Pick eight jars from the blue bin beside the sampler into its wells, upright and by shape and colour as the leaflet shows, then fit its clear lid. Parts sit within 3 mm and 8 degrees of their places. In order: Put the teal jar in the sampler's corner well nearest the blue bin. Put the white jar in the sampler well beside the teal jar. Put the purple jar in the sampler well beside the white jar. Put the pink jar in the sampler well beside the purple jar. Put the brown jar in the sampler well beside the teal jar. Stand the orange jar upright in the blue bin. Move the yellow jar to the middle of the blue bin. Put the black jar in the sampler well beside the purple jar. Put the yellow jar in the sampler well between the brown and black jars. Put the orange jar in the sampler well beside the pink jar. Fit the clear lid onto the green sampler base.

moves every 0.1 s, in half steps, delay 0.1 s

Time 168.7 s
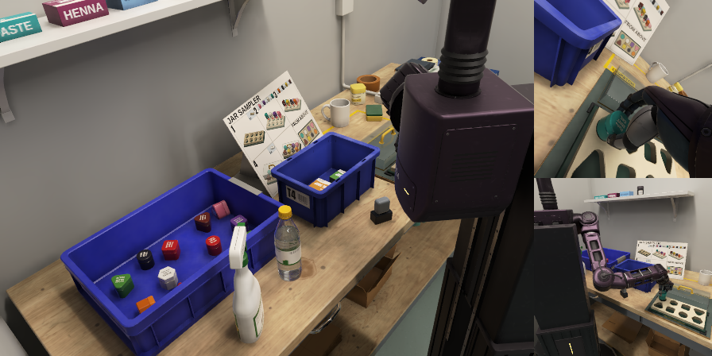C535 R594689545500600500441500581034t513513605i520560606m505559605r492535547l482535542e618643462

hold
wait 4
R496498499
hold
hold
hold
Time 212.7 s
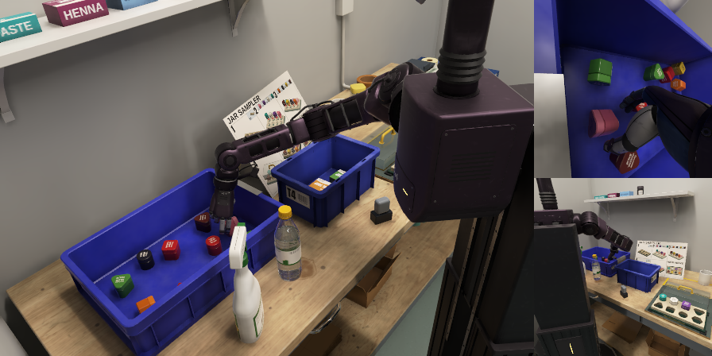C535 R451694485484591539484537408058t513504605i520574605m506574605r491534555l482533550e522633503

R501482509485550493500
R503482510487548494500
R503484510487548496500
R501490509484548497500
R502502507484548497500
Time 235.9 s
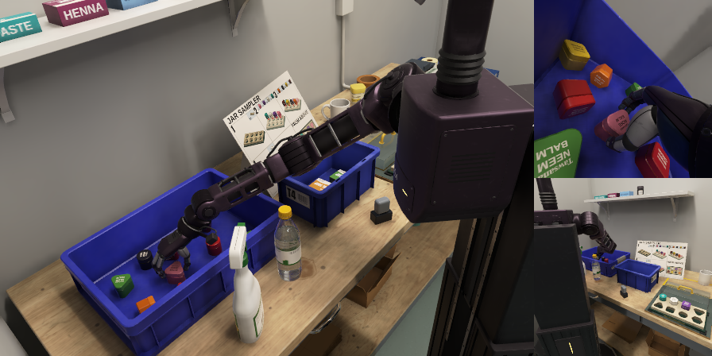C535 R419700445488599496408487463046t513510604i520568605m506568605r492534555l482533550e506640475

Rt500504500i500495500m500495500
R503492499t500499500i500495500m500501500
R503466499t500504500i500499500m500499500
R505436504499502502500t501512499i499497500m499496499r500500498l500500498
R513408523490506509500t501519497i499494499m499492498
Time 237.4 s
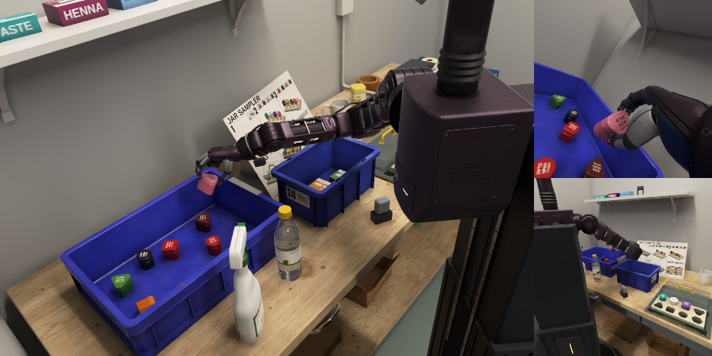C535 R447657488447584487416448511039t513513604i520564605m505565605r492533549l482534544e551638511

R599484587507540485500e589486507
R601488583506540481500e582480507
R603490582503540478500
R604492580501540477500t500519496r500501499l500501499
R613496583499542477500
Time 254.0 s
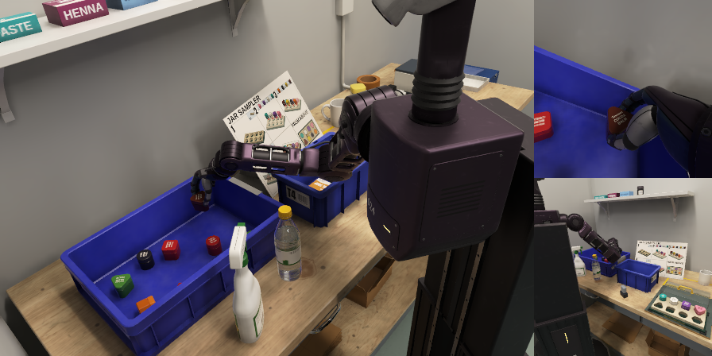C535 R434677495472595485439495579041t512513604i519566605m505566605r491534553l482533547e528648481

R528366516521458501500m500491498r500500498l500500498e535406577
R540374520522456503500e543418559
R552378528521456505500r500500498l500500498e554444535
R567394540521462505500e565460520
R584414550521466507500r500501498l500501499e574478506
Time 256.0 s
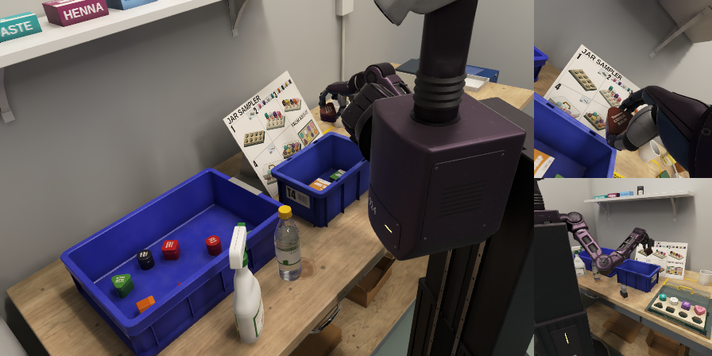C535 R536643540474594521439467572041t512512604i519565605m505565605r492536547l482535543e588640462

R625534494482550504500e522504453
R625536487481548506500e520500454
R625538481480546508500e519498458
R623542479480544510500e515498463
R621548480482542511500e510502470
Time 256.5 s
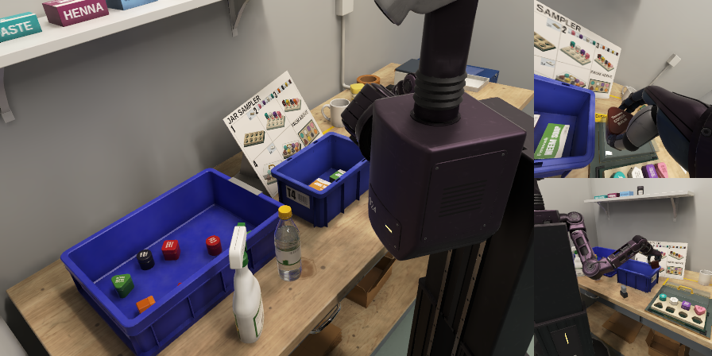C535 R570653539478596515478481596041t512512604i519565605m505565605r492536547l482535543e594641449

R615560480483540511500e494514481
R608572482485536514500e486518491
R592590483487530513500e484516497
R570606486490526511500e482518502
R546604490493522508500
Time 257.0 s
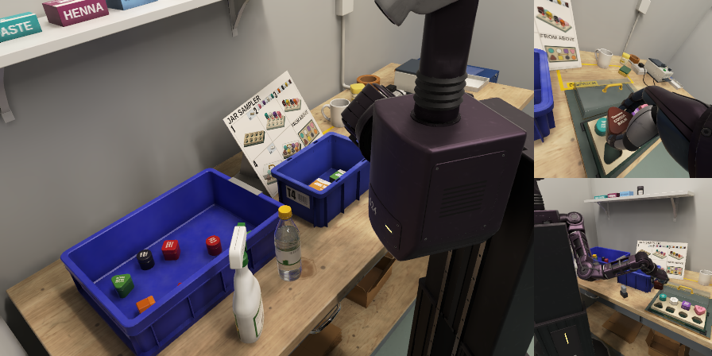C535 R600671534470595508513496599041t512512604i519565605m505565605r492536547l482535543e593644444

R519586494497514503500
R503556497
R496524499
Rt500517498i500492499m500493499
Rt500514498i500493499m500495499
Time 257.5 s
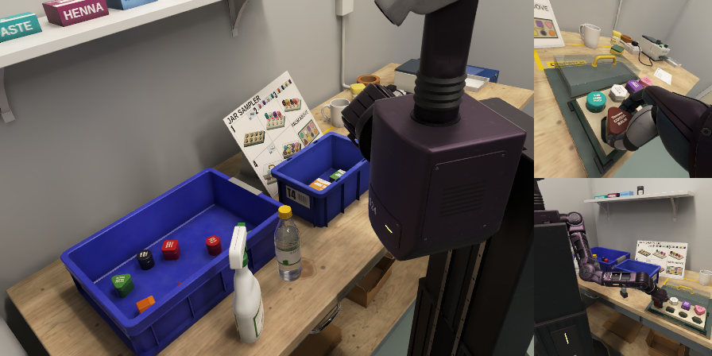C535 R607690533467594509524500597041t512512604i519565605m505565605r492536547l482535543e589648445

Rm500494499
Rt501514498
hold
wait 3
R497496497
hold
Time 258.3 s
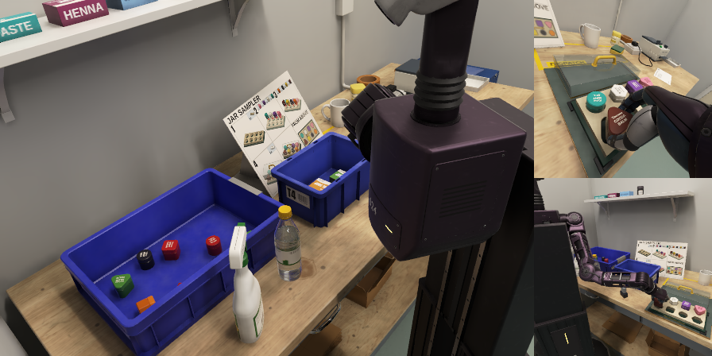C535 R607690533467594509524500597041t512512604i520565605m505566605r492536547l482535543e589648445

R497498497
hold
hold
R498500499501500504500
R497504503502500511500
R496506505503502516500t502514498
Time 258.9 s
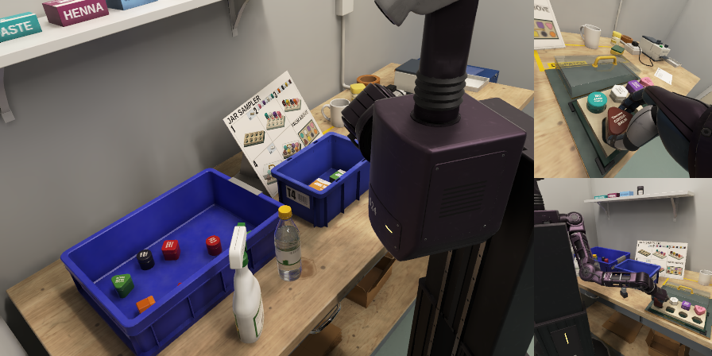C535 R606690533465593509524500597041t512512604i520565605m505566605r492536547l482535543e589648445

R497508503502500511500
R498508499501500504500
R499510496
R497510495
R497510497
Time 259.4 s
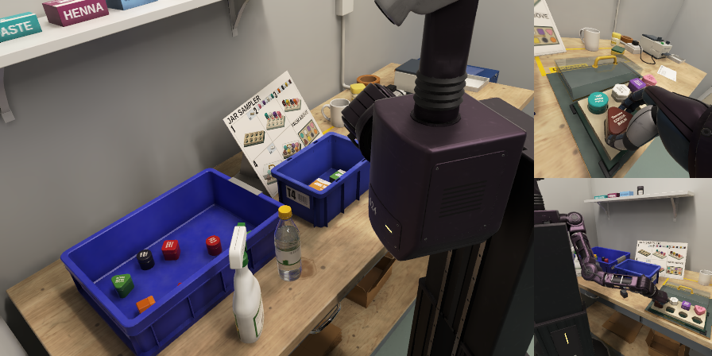C535 R606693534459590510525501597041t512512604i520566605m505566605r492536547l482535543e589648448

R499510497
R499510497
R498508499
R499508497
R497506497
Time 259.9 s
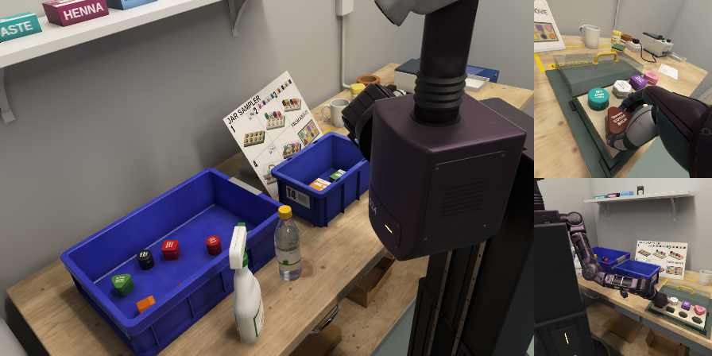C535 R606696534459590510525501597041t512512604i520566605m505566605r492536547l482535543e588648449

hold
Rt501515498
Rt502517497i499491499m500493498
Rt502519496m500492498
Rt501510499i500495499m500496499
Rt499500500i501500500m500500501
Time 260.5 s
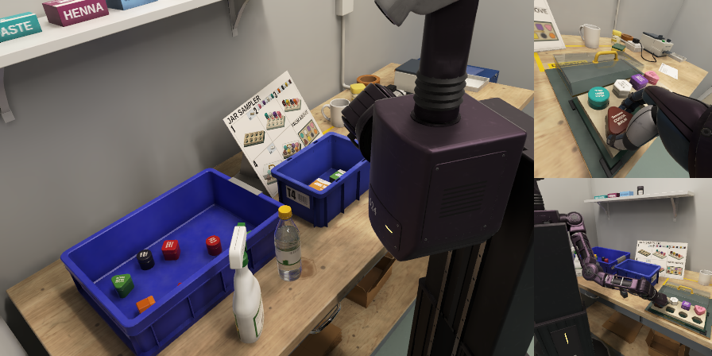C535 R606696534459590510525500597041t513512604i520566605m505565605r492536547l482535543e588648449

Rt500497500i500502500m500502500
Rt500496500i500504500m500504500
Rt500495500i499506500m500506500r500500501l500500501
Rt500497500i500504500m500505500r500499504l501497503
Rm500502500r500499503l500499503
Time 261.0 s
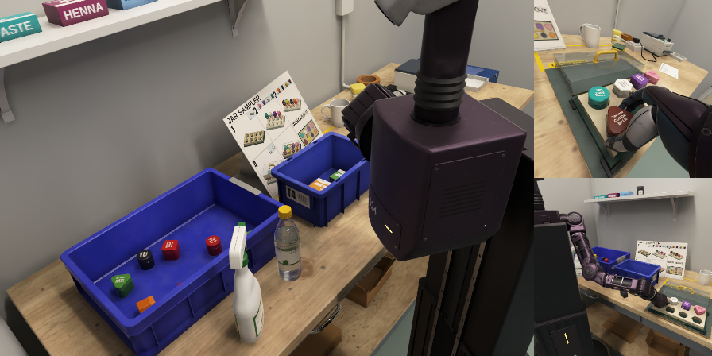C535 R606697534459590510525501597050t513508604i520570605m505570606r492536548l482535543e588648449

Rr500499505l500499505
R499482497r500499504
R496452499500498500500r500499504l501499503
R480422502501496504500r500500502l501499502
R456400506501492511500e513488498
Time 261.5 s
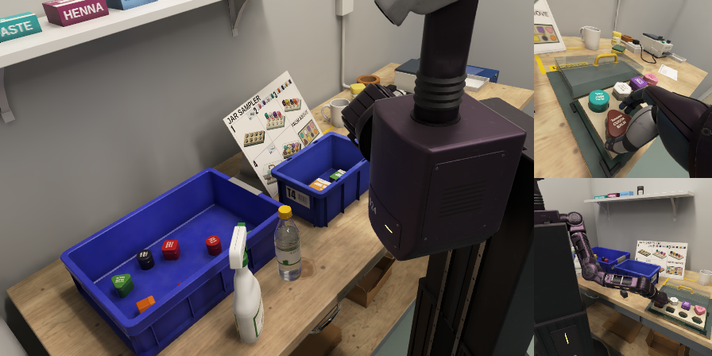C535 R605692534459590510524501597053t513506604i520572605m505572606r492534554l482533549e589647448

R429398510501486517500l500500501
R406406515501482522500e511484510
R392422514501480522500e510486514
R381436508500476519500e511484517
R375448502500470513500e504488520
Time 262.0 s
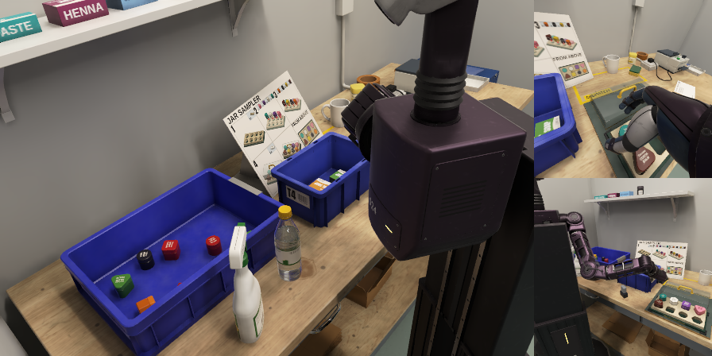C535 R585668537445584504512503599053t513506604i520572605m505572606r492534555l482533550e592644448

R369460494502464507500e495494528
R365470488504460501500e499488529
R361482480503456497500e495490532
R364494473505454491500
R365500469508454488500e487490540
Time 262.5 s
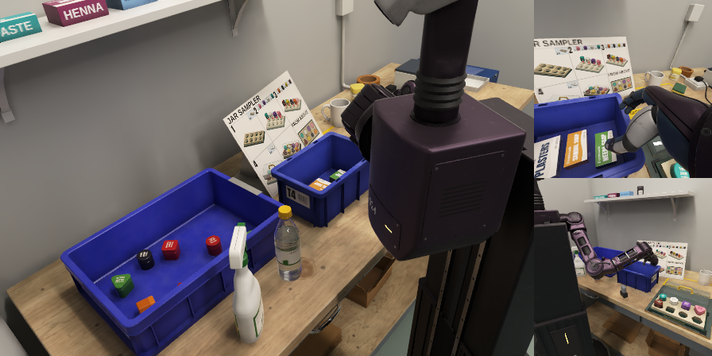C535 R551658534444582486479502598053t513506604i520572605m505572606r492534555l482533550e592641454

R365506463508454488500e485486545
R364510458508454488500
R335516446504450487500
R285522423499442483500e418484605
R280522415494446481500e395476616
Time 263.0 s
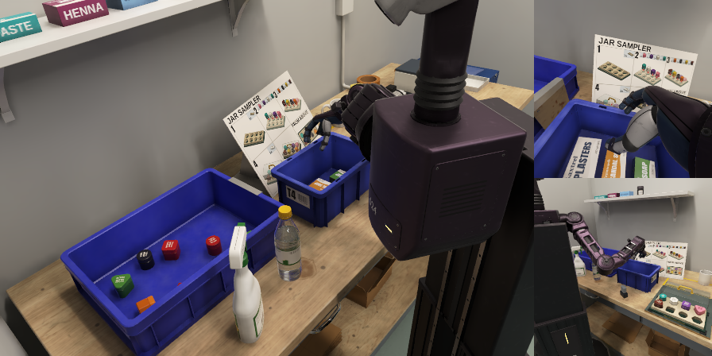C535 R514661523464589471440501580053t513506604i520572605m505572606r492534555l482533550e584641467

R318516426484464484500e395464604
R362506439477484488500e400464578
R377502439470494488500e398456569
R378500435467502487500e390458558
R377500433465510486500e385468539
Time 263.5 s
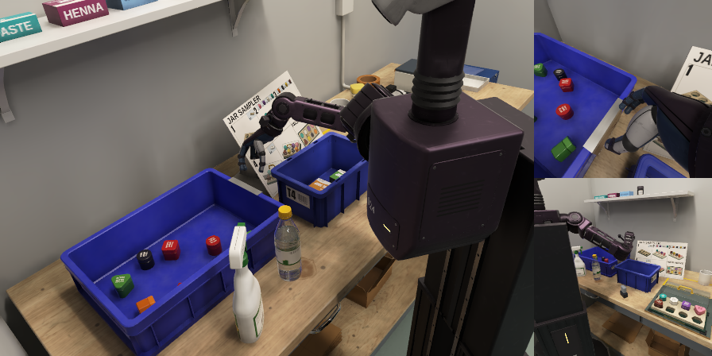C535 R469665503488585449421523557053t513506604i520572605m505572606r492534555l482533550e557631492

R380498430462518487500
R388494426463524490500
R397492417470526490500
R403490406475526492500
R411490400485522493500
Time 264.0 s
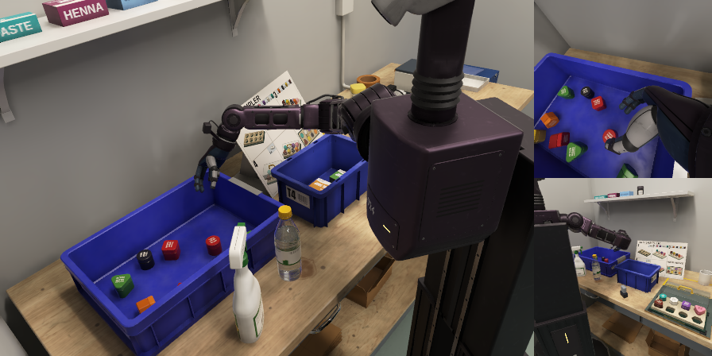C535 R439664483488566426434551556053t513506604i520572605m505572606r492534555l482533550e528625497

R416490391496518494500
R424492381506514496500
R434494372516510495500e408514448
R442498366525506494500e398496444
R449506369532504492500e395486435
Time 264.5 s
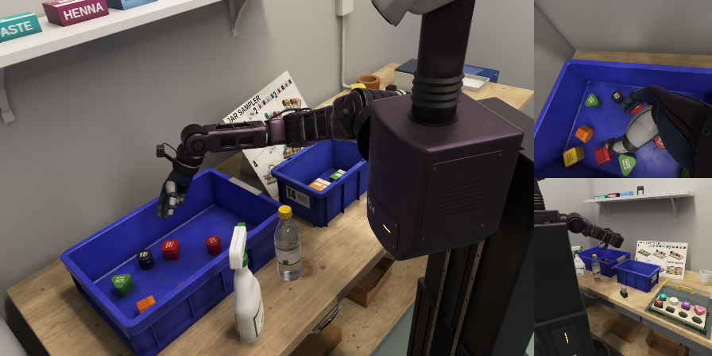C535 R418662453482567428447555564053t513506604i520572605m505572606r492534555l482533550e505629487

R458526376535502491500e398486421
R466554389535500491500e411488413
R476586414529500491500e432492420
R489612452516500495500e466512440
R498614482507500498500e492532455
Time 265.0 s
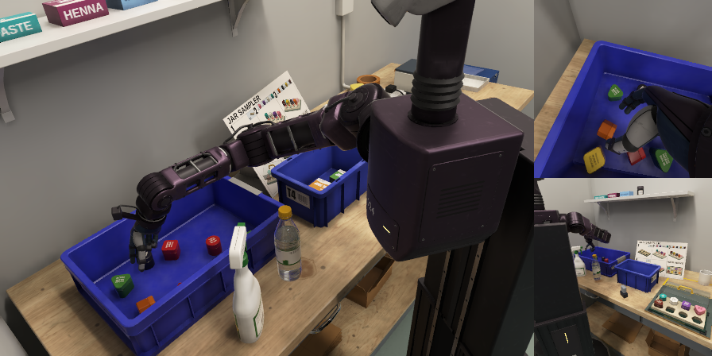C535 R407674423487586451452538579053t513506604i520572605m505572606r492534555l482533550e480626466

R503594497e504534470
R506560500
R506530500
hold
hold
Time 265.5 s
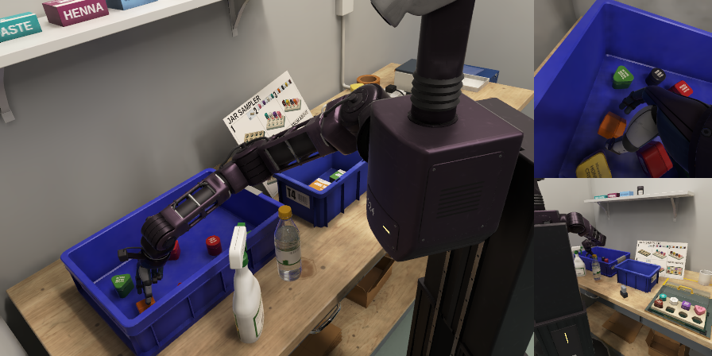C535 R407695421488588454452536580053t513506604i520572605m505572606r492534555l482533550e479632459

R503498499
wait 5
R505500497
hold
R504498499
hold
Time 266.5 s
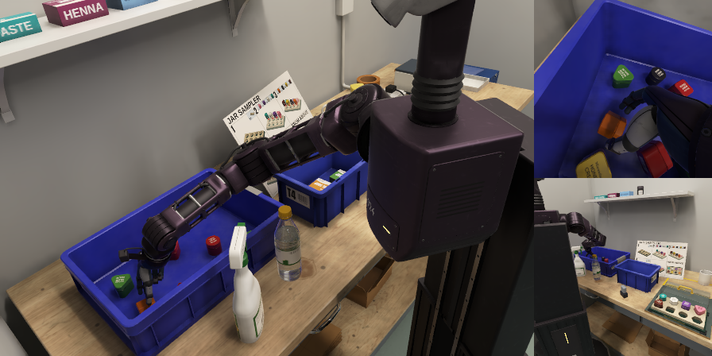C535 R407695421488588453452536580053t513506604i520572605m505572606r492534555l482533550e479632459

hold
R503506497
R506514494
R506520494
R505524497
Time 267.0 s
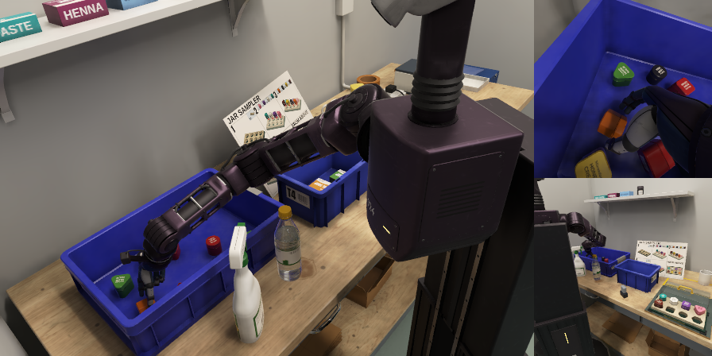C535 R408697421488588453452536580053t513506604i520572605m505572606r492534555l482533550e480633458

R503524499
R503522499
R503514499
R503508499
hold
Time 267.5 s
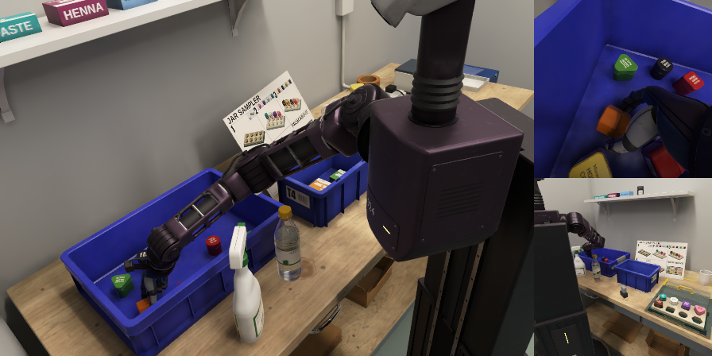C535 R408703421488588453452536580053t513506604i520572605m505572605r492534555l482533550e480635456

hold
Rt500505500i500495500m500495500
hold
Rt500505500i500495500m500495500
Rt500505500i500495500m500495500
Rt500504500i500495500m500495500
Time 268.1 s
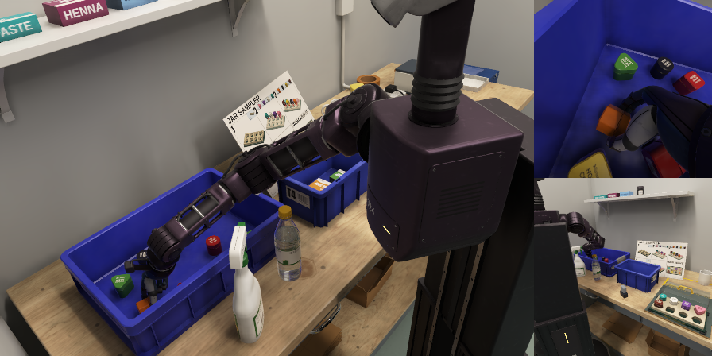C535 R408703421488588454452536580044t513511604i520567605m506567605r492534555l482533550e480635456

Rt500504500i500495500m500495500
R502496501t500503500i500499500m500499500
R500476506505494497500t501511499i499497500m500496499r500500499l500500498
R499456516510486495500t501518497i499494499m499493498r500500497l501500498
R496454537521474494500t501519496i499491498m499492497l501500498
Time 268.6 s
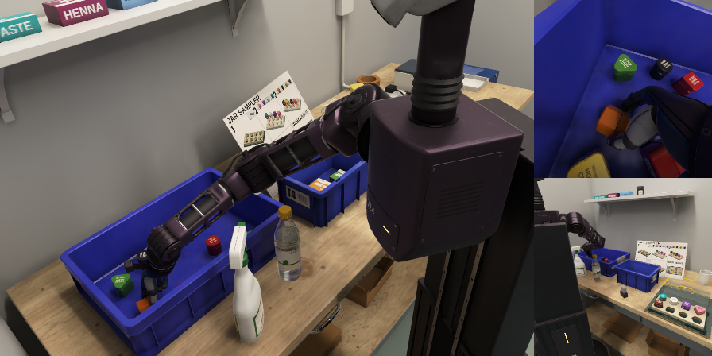C535 R408701421489588455451535580038t513513605i520564606m506563606r492534555l482533550e480634457

R493462557532462492500t501519496i499489498m500489497r500500498l501500498
R494468568539458492500r500500498
R493470570540460495500r500500498l500500498
R498472573543460498500r500500498l500500498e500468530
R504474575544460500500e508468539
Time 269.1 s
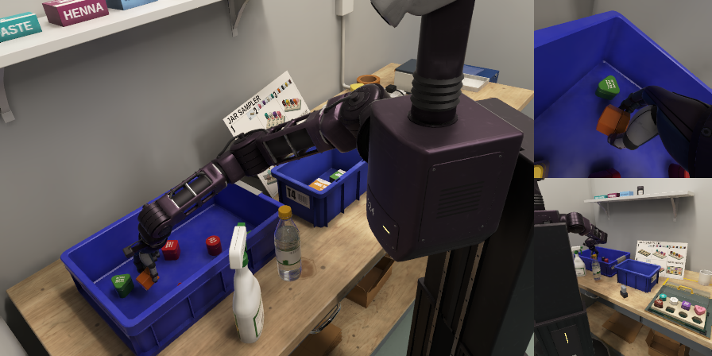C535 R406692437506598481429517568036t513514605i520563605m506563605r492534551l483533547e478626463

R514476577544460502500m499490497r500500498l500501498
R524476580542460501500
R536478582540460499500
R548482584542458495500r500501498l500501499
R560484579541458493500
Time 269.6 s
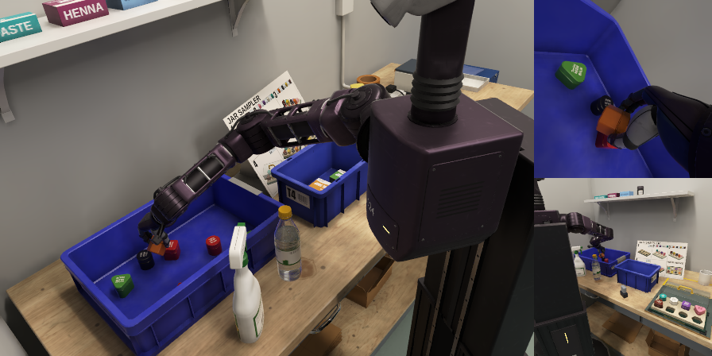C535 R410686460504597523408495539036t513514605i520563605m505562605r492534549l482534544e484619476

R568488574539460490500
R573496571540460488500
R573508565538458488500r499501499l500501499
R567534557539458490500
R555556544538460494500
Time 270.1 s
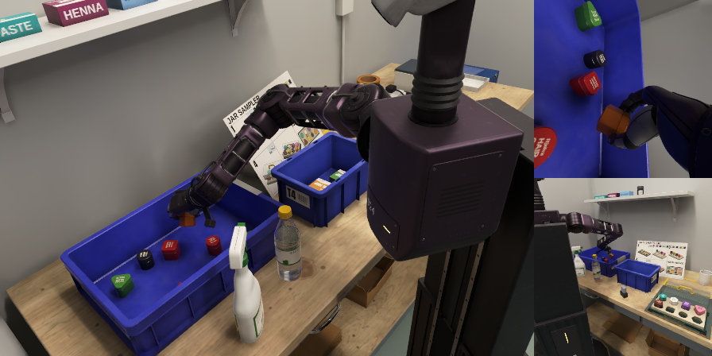C535 R427684482495582557400496498036t513514605i520563605m505562605r492535547l482535543e499612492

R533564526530470500500e506522496
R516558510518482502500
R503534499508492503500
hold
hold
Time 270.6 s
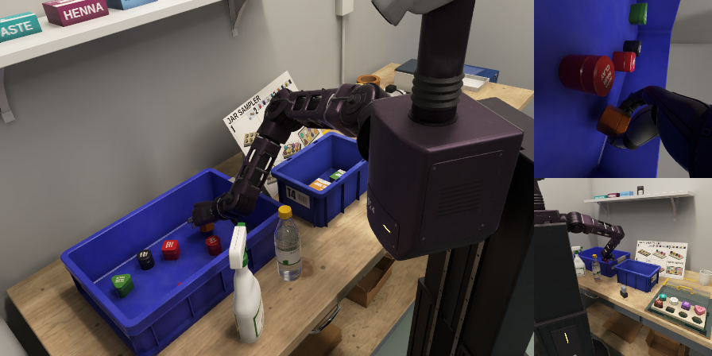C535 R434697489481567572403500474036t513514605i520563605m505562605r491536547l482535542e501616492

R501498498500500500500
hold
R501502498
R501508498
R501510498
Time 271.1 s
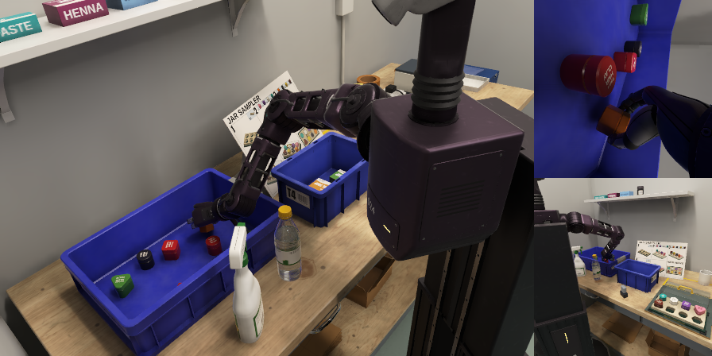C535 R434698489481567572403500474036t513514605i520563605m505562605r491536547l482535542e501617491

R501508498
R503506497
R503508497
R501506498
R501498498
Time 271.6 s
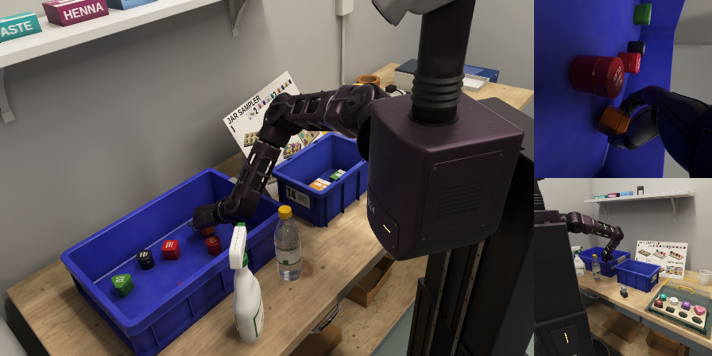C535 R434700489481567572403500474036t512514605i520563605m505562605r491536547l482535542e501618490

hold
hold
hold
hold
hold
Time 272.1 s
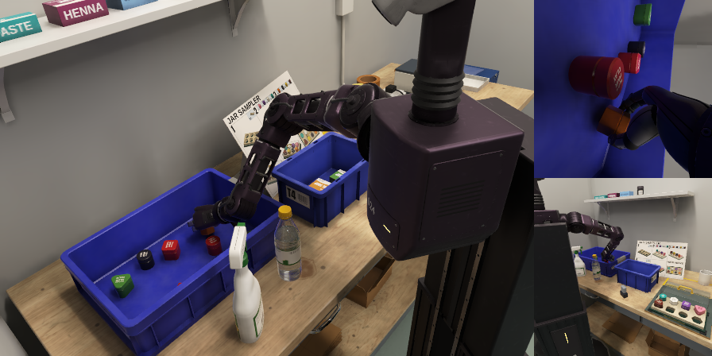C535 R435700489481567572403500474036t512514605i520563605m505562605r491536547l482535542e501618491

R500500500t501516497i500492499m500493498
Rt500506499i500497499m500497499
Rt500499500i500501500m500501500
Rt500497500i500503500m500503500
Rt500496500i500505500m500505500
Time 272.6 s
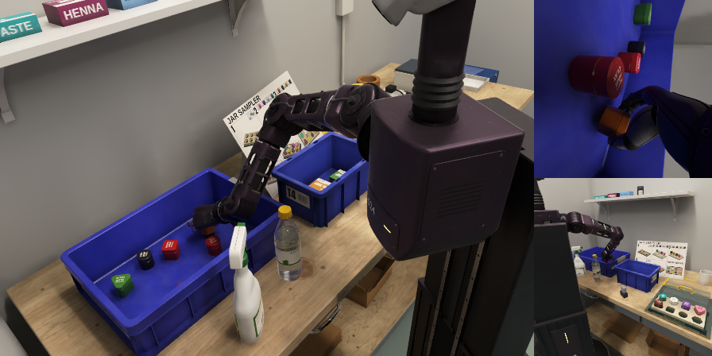C535 R434700489481567572403500474038t512512604i520563605m505563605r491536547l482535542e501618491

Rt501488500i500512500m500513500r500498502l500499501
Rt501491500m500511500r500499505l501498504
Rt501495500m500507500r500499504l500499503
R501494498r500500503l500499505
R501472498r500501503l500499503
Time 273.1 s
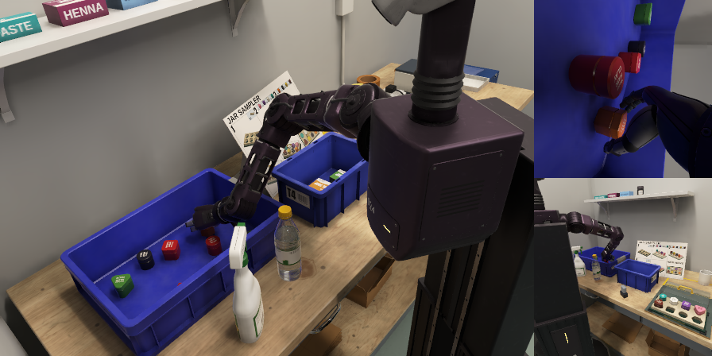C535 R434700489481567572403500474061t512502605i520576605m505576605r491534551l482534545e501618490

R496448494498500499500l501499503
R470440471494498498500r500500502
R438446447490496499500l500500501
R414462429484494497500r500500501l500500501
R406480422481494494500r500500501
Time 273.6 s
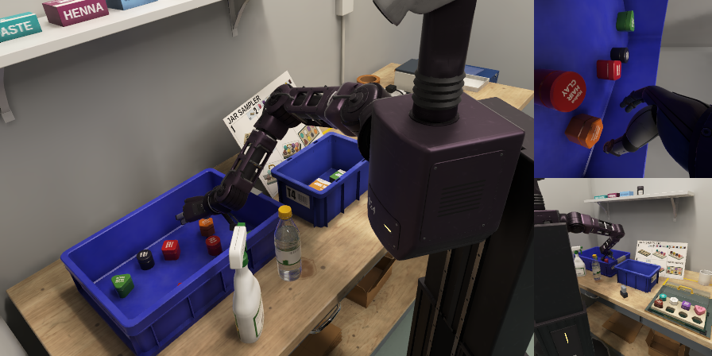C535 R428689484480570569404500472061t513502605i520576605m505576605r491534554l482533549e500613492

R412490417477492492500e440508452
R418494413475490494500
R433494405472490490500r500499501
R447494395466488488500
R468492390462486487500
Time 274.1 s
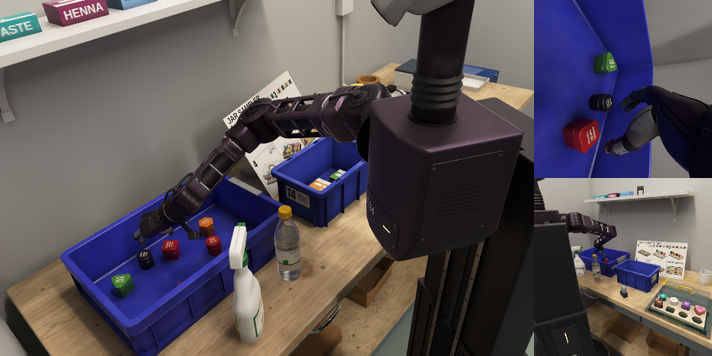C535 R405686460482585550406501465061t513502605i520576605m505576605r492534555l482533550e485616479

R485494387461486485500
R509494387458484481500e475494473
R528496393456484479500e486492485
R540498400455482476500e492496491
R547502406454482474500
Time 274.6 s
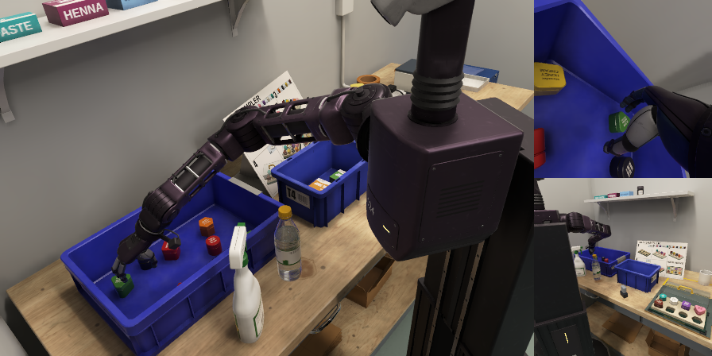C535 R403686430493599514412500453061t513502605i520576605m505576605r492533556l482533550e477615470

R547506412455484472500
R543512422457484473500
R532526443467486478500
R519534468478492484500
R511524487488496492500
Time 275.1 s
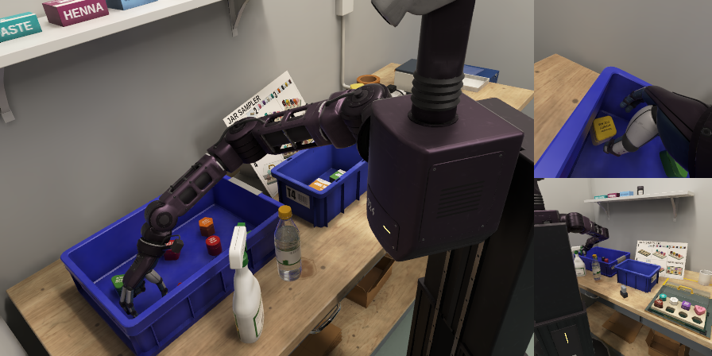C535 R414689407517596477420500440061t513502605i520576605m505576605r492533556l482533550e477621465

hold
hold
hold
hold
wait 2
R501516496
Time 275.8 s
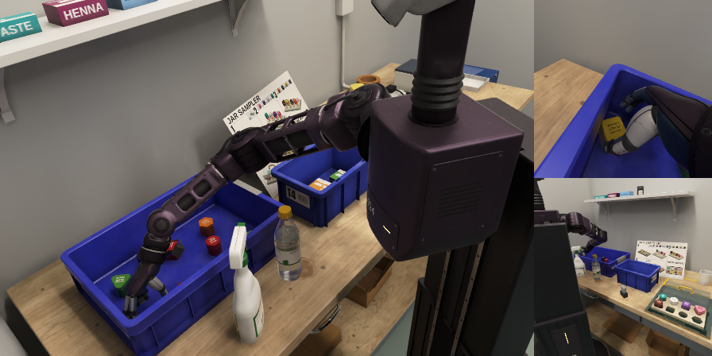C535 R415692406521594473421499439061t513502605i520576605m505576605r492533556l482533550e477625462

R502532494501500498500
R504534493
R503524497
R503518499
R503510499
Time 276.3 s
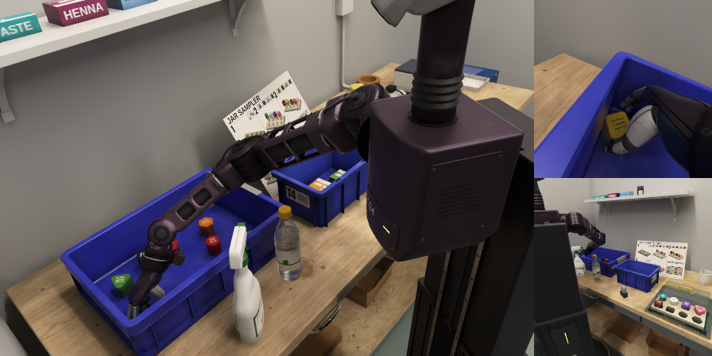C535 R416698405522594473421500438061t513502605i520576605m505576605r492533556l482533550e477629458

R503504499
hold
hold
Rt500504500i500495500m500495500
hold
Rt500504500i500495500m500495500
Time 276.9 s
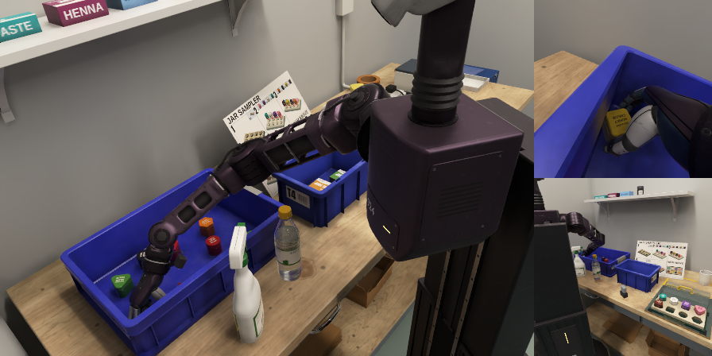C535 R416700405522594473421500439060t513503605i520575605m505575605r492533556l482533550e478630457

Rt500504500i500495500m500495500
Rt500504500i500495500m500495500
Rt500504500i500495500m500495500
Rt500499500i500495500m500495500
Rt500503500i500499500m500499500
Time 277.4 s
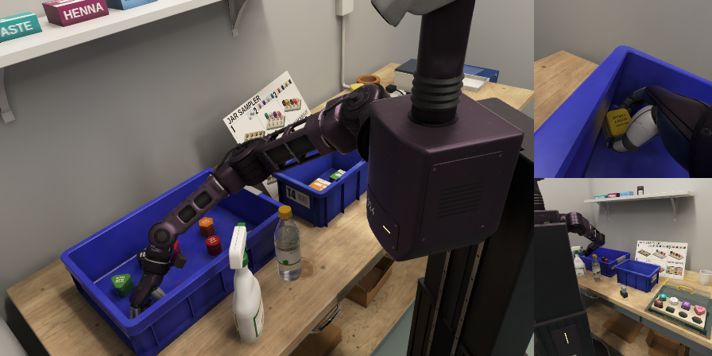C535 R416700405521594473421500439047t513508605i520567605m505568605r492533556l482533550e478630457

Rt500511499i500497500m500497499r500500498l500500499
Rt501519498i499495499m500494498l501500498
R501494498t501519497i499492499m500492498r500500497
R501470498500504500500t501519497i499489498m500489497l501501498
R504442506502510501500r500500498l501500498
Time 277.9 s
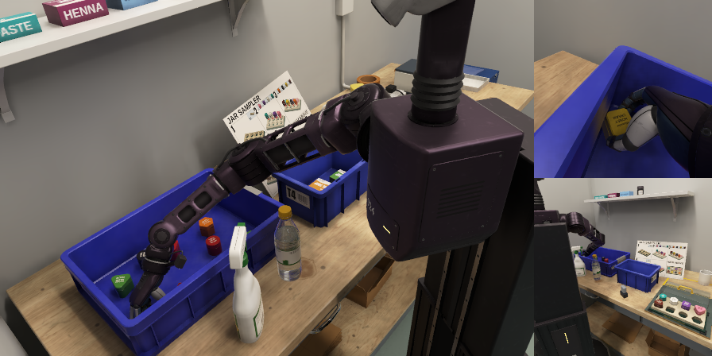C535 R415700405522594473421500439044t513510604i520566605m505567605r492533554l482533548e478630457

R513422536502524501500r500500498l500500498e511432580
R522418571500536500500r500500498l500500498e528420598
R530442599497542501500
R534468613498544499500m500490498r500500498l500500498
R536492618498544499500
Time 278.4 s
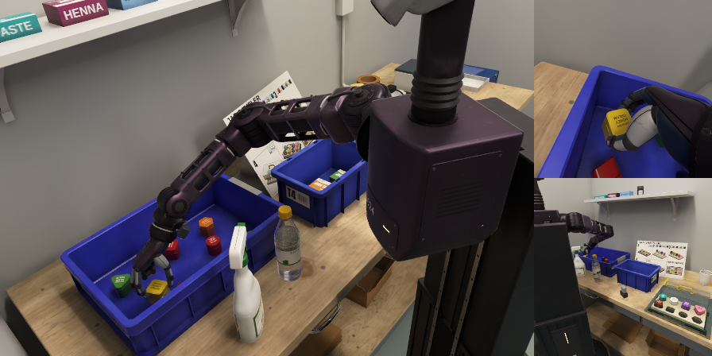C535 R418683419513594469409500460043t513510604i520565605m505566605r492533551l482533546e483614478

R534510617500544500500
R532538606500544500500t502519497r500501498l500501499
R527560589500542500500
R517568556500532500500
R507562523500520500500
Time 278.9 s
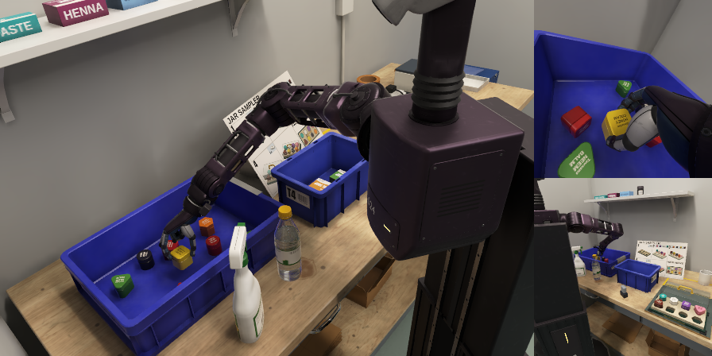C535 R426689449500594466400499499043t513510604i520565605m505566605r492534548l482534544e499612492

R503538503500510500500
R501512496t501519497r500501499l500501499
hold
hold
R503500499
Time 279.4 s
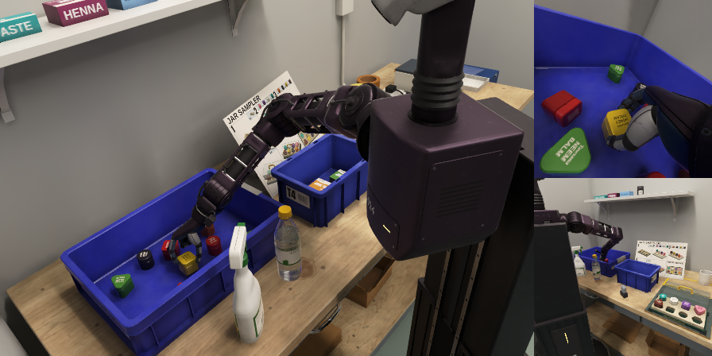C535 R427698452497594466400500508043t513510604i520565605m505566605r492535547l482535543e500618490

R501504498
R501508498
R501508496
R501508496
R501506498
